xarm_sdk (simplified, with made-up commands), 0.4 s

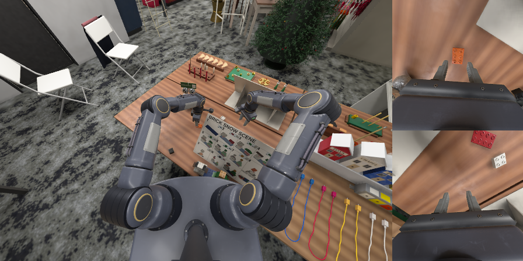R 562 -319 113, 0 0 -100, 93 38 0, 42. L 602 -13 50, 0 0 -100, -97 24 0, 46. Base. Head 0 58. Camera 43 -2 835, 53 0 -85, 0 -100 0
right.set_servo_cartesian([562.2, -319.3, 112.5, 180.0, 0.0, 112.1])
right.set_gripper_position(326)
left.set_servo_cartesian([601.6, -13.4, 50.2, -179.9, -0.1, -104.2])
left.set_gripper_position(357)
base.move(0.0, 0.0, 0.0)
head.move(-0.1, 58.1)

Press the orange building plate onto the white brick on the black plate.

right.set_servo_cartesian([562.2, -319.4, 112.5, 179.9, 0.0, 112.1])
left.set_servo_cartesian([602.4, -14.3, 22.4, -179.9, -0.2, -104.2])
head.move(0.0, 57.9)
